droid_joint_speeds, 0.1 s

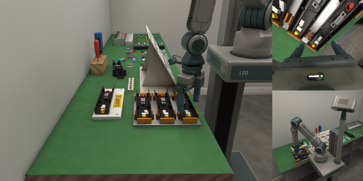R joints 51 39 -5 134 26 8 51, 256 -287 68, 0 0 -100, -74 67 0, 96. Torso joints 611. Base. Camera 995 -457 446, -91 -3 -40, -2 100 -1

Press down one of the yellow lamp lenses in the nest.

[0.17, -0.01, 0.12, 0.06, -0.34, -0.07, -0.45, 0.13, 0.000, 0.000, 0.000, 0.00]
